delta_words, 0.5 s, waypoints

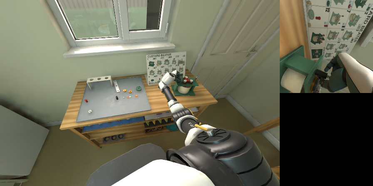R 353 545 654, 87 48 12, -15 4 99, 11, tips 15 27 125, 15 65 125, 7 42 69, -10 41 62, -22 40 55. Base. Head -25 48. Camera 1542, 0 74 67, 100 0 0

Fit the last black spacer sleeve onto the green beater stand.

R left 31 up 29 near 7 tipnear 2 ccw 3 tipleft 3t500500500i500500500m499501503r500500503l500500502 B500500500
